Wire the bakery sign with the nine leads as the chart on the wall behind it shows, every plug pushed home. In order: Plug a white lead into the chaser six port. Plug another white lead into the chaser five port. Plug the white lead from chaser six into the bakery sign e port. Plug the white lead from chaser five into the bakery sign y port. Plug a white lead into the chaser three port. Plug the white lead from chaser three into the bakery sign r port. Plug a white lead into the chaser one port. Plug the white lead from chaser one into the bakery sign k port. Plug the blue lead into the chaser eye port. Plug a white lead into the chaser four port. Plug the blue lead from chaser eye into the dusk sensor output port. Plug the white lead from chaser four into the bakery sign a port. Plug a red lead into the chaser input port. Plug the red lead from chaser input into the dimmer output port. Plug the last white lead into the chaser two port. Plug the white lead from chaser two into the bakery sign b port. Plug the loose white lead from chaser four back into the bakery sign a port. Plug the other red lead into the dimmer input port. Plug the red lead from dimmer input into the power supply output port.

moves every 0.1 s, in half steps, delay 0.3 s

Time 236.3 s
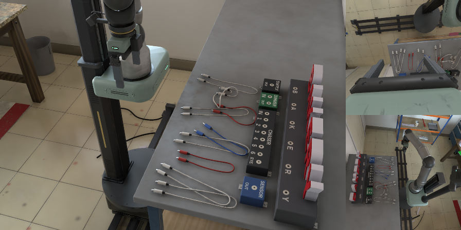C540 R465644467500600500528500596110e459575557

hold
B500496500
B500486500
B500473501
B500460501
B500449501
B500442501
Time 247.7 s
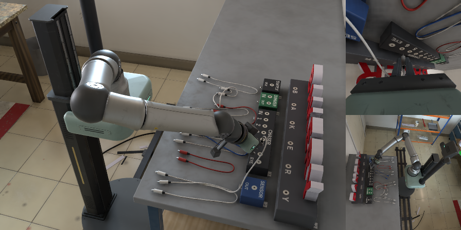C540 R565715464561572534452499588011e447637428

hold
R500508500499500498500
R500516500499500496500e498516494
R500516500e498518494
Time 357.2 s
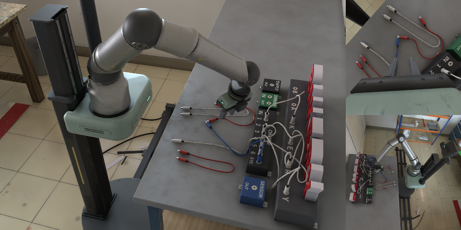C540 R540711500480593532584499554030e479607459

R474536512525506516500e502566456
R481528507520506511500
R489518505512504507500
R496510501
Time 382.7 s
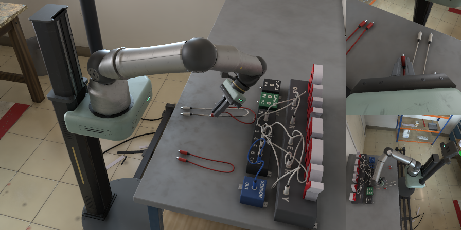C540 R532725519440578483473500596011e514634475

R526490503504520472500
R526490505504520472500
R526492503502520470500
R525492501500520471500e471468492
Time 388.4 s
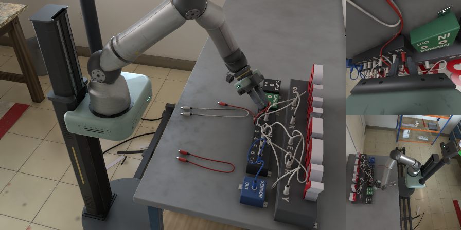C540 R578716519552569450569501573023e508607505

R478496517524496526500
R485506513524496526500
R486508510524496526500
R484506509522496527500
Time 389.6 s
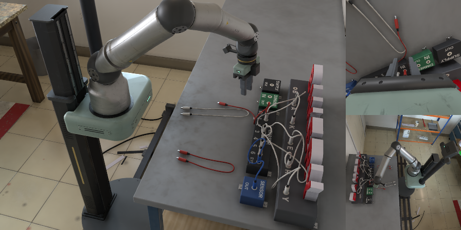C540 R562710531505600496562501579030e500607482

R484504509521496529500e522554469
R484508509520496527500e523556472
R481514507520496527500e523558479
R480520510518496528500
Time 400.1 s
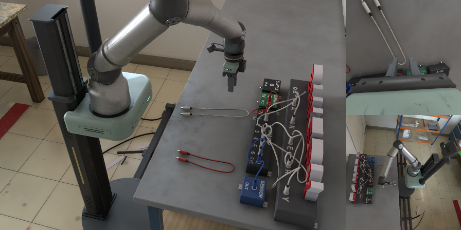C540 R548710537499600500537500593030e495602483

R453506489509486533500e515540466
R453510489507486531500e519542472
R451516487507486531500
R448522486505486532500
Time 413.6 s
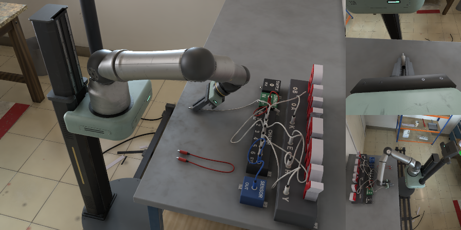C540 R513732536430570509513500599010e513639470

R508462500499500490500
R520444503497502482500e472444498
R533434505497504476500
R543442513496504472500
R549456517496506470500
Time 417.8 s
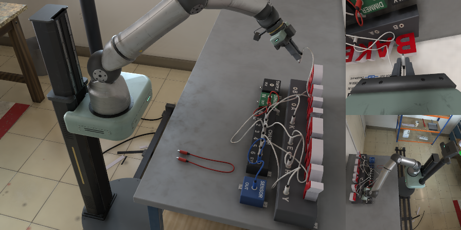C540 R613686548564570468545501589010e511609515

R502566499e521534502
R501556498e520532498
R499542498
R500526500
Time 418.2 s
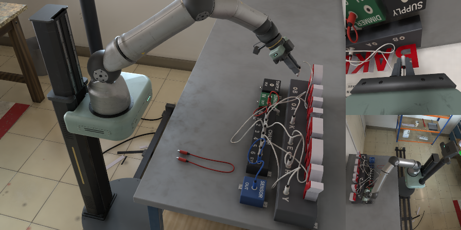C540 R613701548564570468545501589010e515615517

R500514500
hold
hold
R500500500
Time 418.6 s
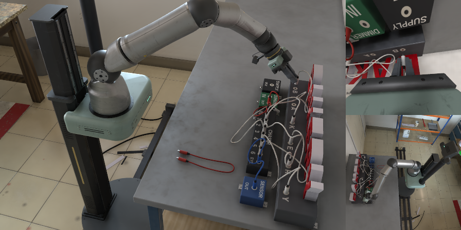C540 R614711548564570468545501590010e519621517

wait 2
R500506500499500498500
R500510500
R499514502499500498500
R499514502
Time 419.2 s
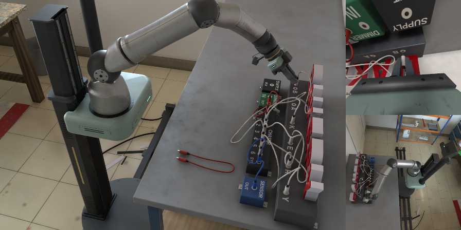C540 R614712548564570468545501589010e519621517

R500516500
R500520500
R500522500
R500522500
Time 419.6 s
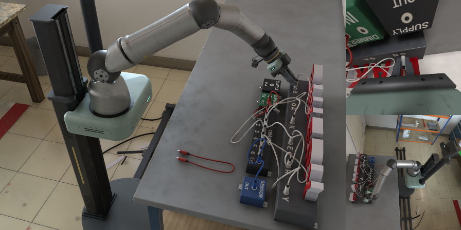C540 R613714548565569467545500589010e520622518

hold
hold
R500506500
R500500500
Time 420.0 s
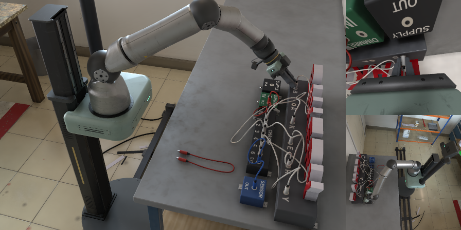C540 R613716548565568467545500589010e520623518

R498498501
hold
hold
R498498501500500500515
R498498501500500500513
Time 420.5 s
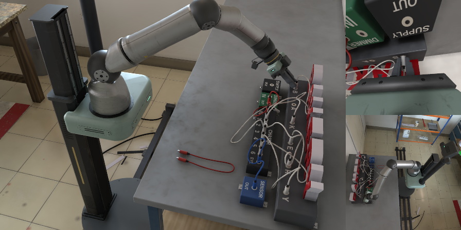C540 R614716548565569467545500589010e520623518

R500498500
hold
R496490501
R487474506
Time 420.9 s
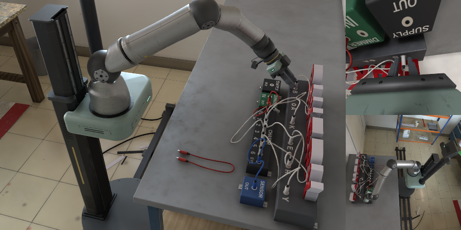C540 R613716548565569468545500589023e520623518

R475454514503498503500
R462438521504496507500
R449432519506492513500e462444476
R439440511507486519500e455442461
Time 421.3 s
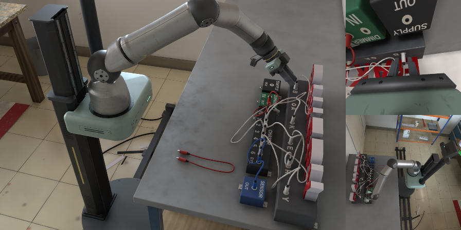C540 R611712549564569468544500590023e519621518

R437458497508482521505e453448451
R437484483509478523500
R440500472507474523500
R441504467507474523500
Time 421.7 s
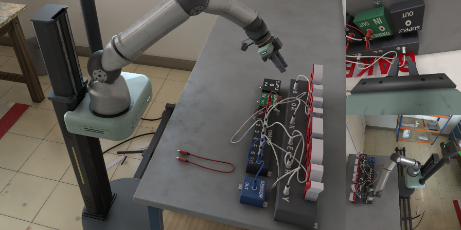C540 R600698552559577477537500593024e510609513

R441506467505474526500
R440506465503474526500
R440506465503472524500e474498432
R439506463502472522500e476504432
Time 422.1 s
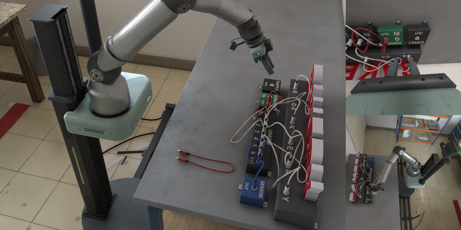C540 R586698546548587491519500598028e501601501

R446512457501470518500e475508434
R449518452500468515500e474512437
R456522448499466511500e474514437
R466526445499466504500e474518437
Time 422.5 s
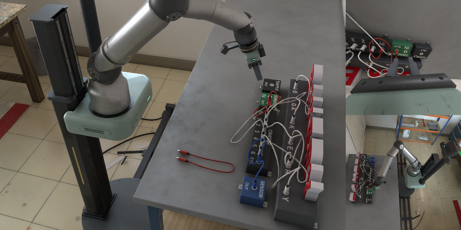C540 R573699538534594501498500600028e495600487

R473530443500466500500e473522435
R480530443501466496500e471526435
R482532445502466493500
R482534445504466493500
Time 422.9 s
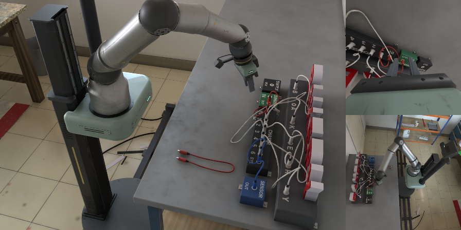C540 R564704527527596508472500596028e489602473

R481532443505466494500
R482530445505468494500
R485526456503474495500
R489520470501480496500
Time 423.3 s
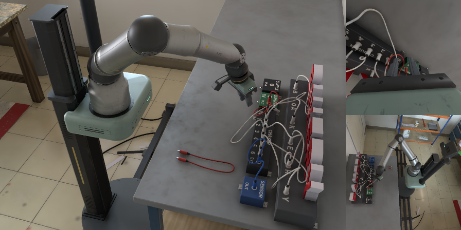C540 R560711515529594517448500585028e482609459

R494512481501488498500e485530471
R497506488502494499500
hold
R500500500
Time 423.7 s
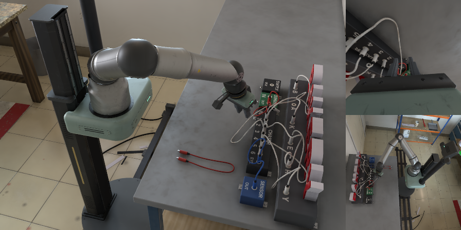C540 R557716506528593525433501574028e476618447

hold
hold
R504514501500500500494
R509530502
R511538503
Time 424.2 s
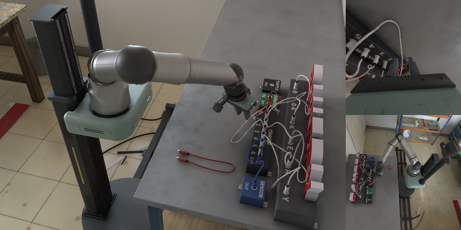C540 R557716505528593526432500573028e474621444

R509536504
R508530506
R506522505
R505512503
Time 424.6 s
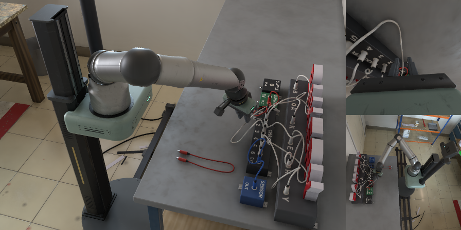C540 R558722505528593526432500573022e478623444

R502508501
hold
hold
R500498500500500500478
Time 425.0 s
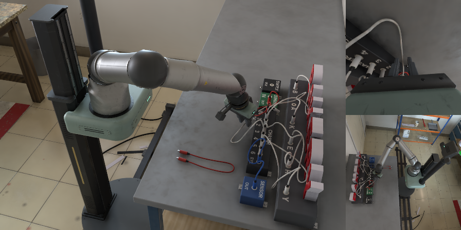C540 R560727506528593526432500573022e481625445

hold
R500500500
hold
hold
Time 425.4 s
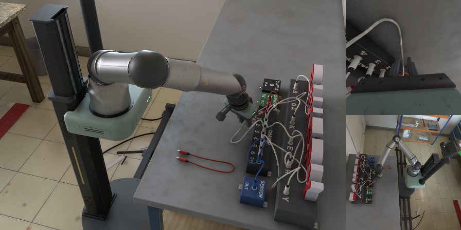C540 R560727506528593526432500573008e482626446

hold
R498482499501498498500
R495464497503498497500e471494485
R491452496507498494500e462494482
R491444498509496493500e455492482
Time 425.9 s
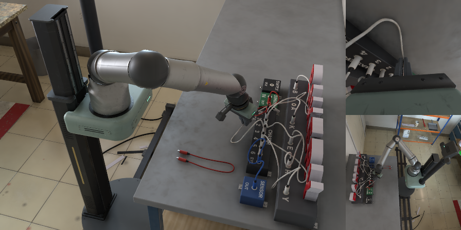C540 R560727507528593526432500573003e482626446

R487438499507494494500e453494480
R484438501507492494500
R480436504507488494500
R476438505505484494500
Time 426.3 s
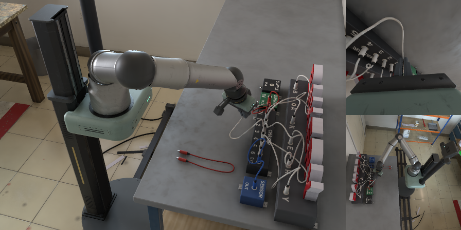C540 R559717506531590530430500572003e474623442

R481452506503486497500
R487468504504490499500
R492482502
R496490501502498499500
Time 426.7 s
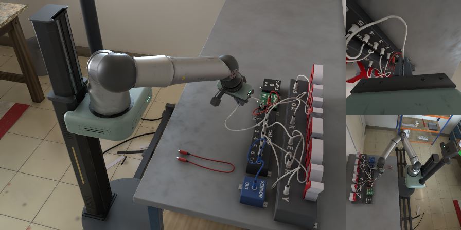C540 R554702507532587537423501564003e463623438

hold
hold
hold
hold
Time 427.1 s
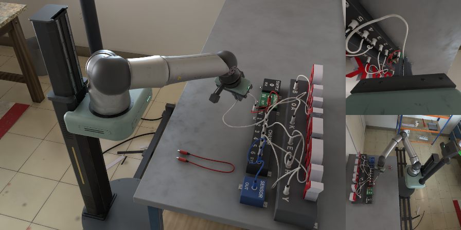C540 R552698507531587539421500562003e460624437

R495482506501496498500
R489466513503492497500e489510491
R482470526504482499500e499520488
R479484537502472499500e512526490
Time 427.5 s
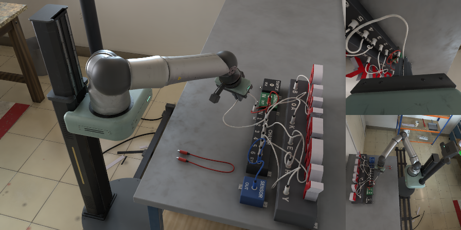C540 R552698507531586540421500561003e460624437

R479500542500466500500
R477512542500466500500
R479516542500466500500
R477516544498466501500
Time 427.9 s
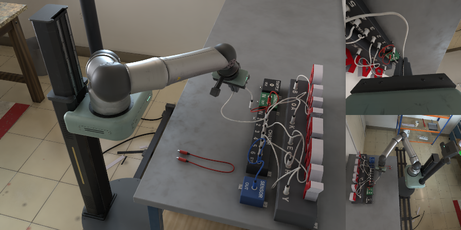C540 R548692514525585546412500548003e460627435

R477516542498466501500
R476516540498466501500
R478520538498468501500
R481526535498470501500e540526507
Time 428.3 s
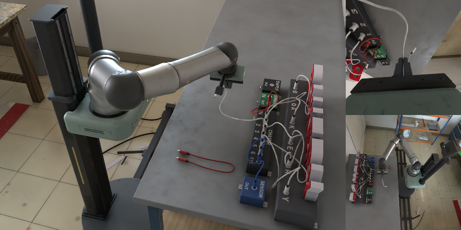C540 R543696523512586550403501523003e467633434

R486536523496478501500e533526505
R488548510494488502500
R493552496494496500500
R497550484491500498500
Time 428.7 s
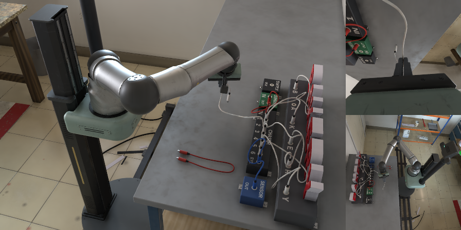C540 R538701531500587550400500500003e476638436

R500548471487500499500
R502544464484500501500
R503542460481500499500e504490505
R503540460481500499500e506490507
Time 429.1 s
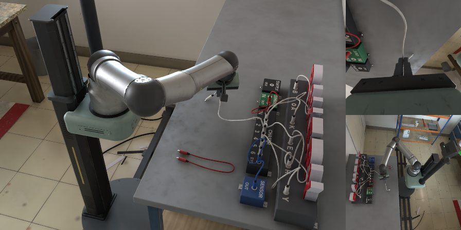C540 R537712529499590545400500497003e479641437

R502540462481500499500e507488509
R502538464481500499500e509488510
R503538468481500499500
R501536468483500499500
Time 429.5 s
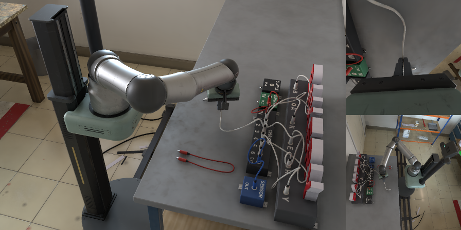C540 R538722520499595532400500496003e480639438

R502534470483500499500
R502528477485500500517
R501516487
R501504496498500499500
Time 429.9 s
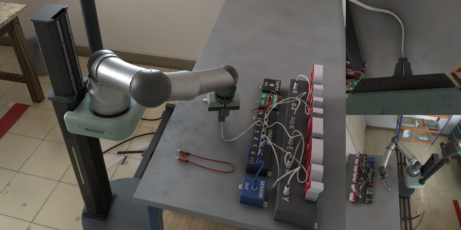C540 R538729514499598520400500496003e482636440

hold
hold
hold
hold
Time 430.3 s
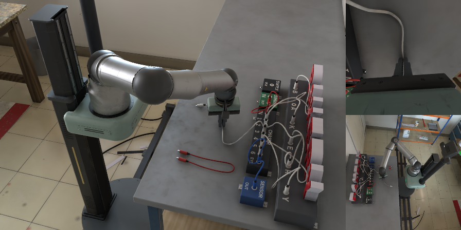C540 R538733510500599514400500496003e484635442

hold
R500498500
R499486498
R499470496
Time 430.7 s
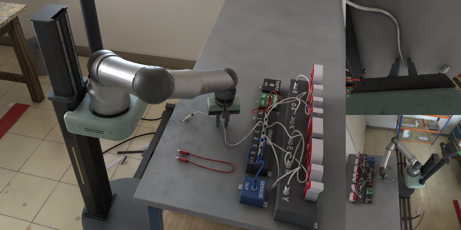C540 R538733511500599514400500496020e484635442

R500458494e480484495
R500452492e478484496
R500462494
R499476498
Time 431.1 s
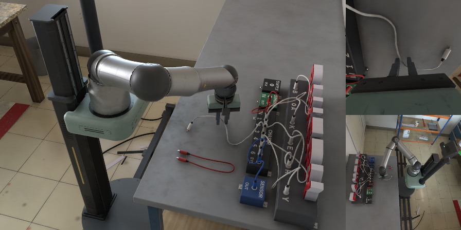C540 R538728510500599514400500496020e483633442

R502488499
R502492499
hold
hold
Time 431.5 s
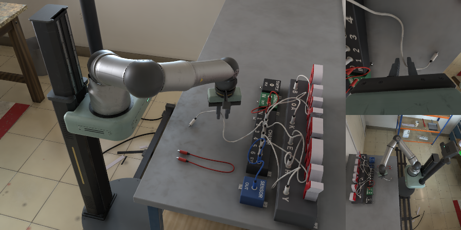C540 R538721509500599514400500496020e479630442

hold
hold
hold
hold
hold
